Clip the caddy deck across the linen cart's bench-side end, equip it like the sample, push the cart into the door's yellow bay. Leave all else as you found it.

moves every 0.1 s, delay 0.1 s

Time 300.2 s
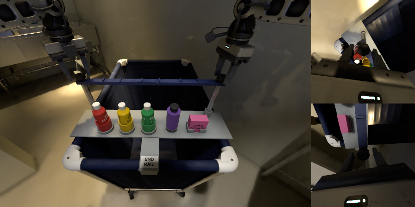C542 R563561352499600499474500597054e596506288 L428560354499600500566500575055e401513288 E500542

R500500501500445500500 L500500500500445500500
R500500500500445500500 L500499500501445500500
R499500500500445501500e501502500 L500500500501445500500
R500500500500445500500 L499500500500444500500
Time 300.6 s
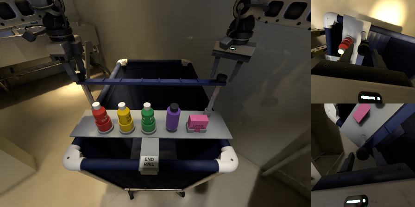C542 R563561352500600499411500546054e597509289 L428559354499600500489500599055e402511287 E500542

R500500500501445500500 L500500500500444500500
R500500500500444501500 L500500500500445500500
R501500500500445500500 L500500500501445500500e501494499
R500500500500445500500 L500500500501445501500
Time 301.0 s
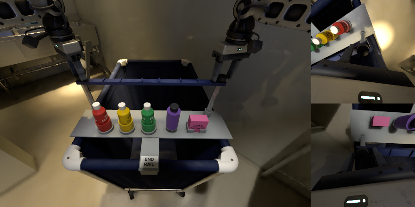C542 R563561352500600499407499464054e597510289 L428560354500600499418500558055e402510287 E500542

R500500500500445500500 L500500500500445500500
R500500500500445501500e501502500 L500500500500445500500
R500500500500445501500 L500500500500445500500
R500500500500445500500 L500500500501445500500
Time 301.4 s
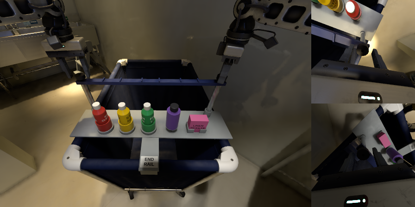C543 R563561352500600499464499407054e598512289 L428560354499600500402499478055e403508287 E500542

R500500500500445500500 L500500500501445500500e502493499
R500500500500444500500 L500500500500445500500
R500500500500445500500 L501500500500445500500
R500500500500445501500e500502501 L500500500500445500500
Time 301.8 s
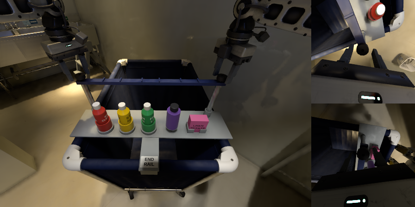C542 R563561352500600499545500411054e598514289 L428560354500600500451500413055e403506286 E500542

R500500500500445501500 L500500500500445500500
R500500500500445500500 L500500500500445500500
R500500500500446500500 L500500500500446501500
R500500500500452500500 L500500500500452500500
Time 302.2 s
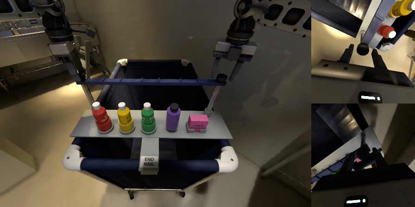C542 R563561352500600499596500474054e598515290 L428560354500600500532500405055e404504286 E500542

R500500500500462500460e501499498 L500500500501462500460
R500501500500478500460 L500500500500478500460
R499501500500493500460 L500501500500493500464
R499501500500499500490
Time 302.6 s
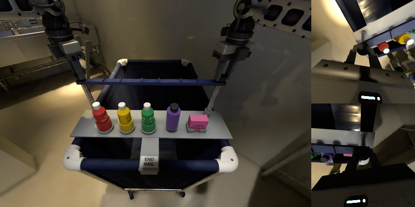C542 R563561352500600500596500529033e598515290 L428560354499600500577500437034e405503286 E500542

R499501500500500500490
R499501500500500500490
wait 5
R499501500500516500500 L500501500500515500500
R499501500500533500500 L500501500500532500500e500500500
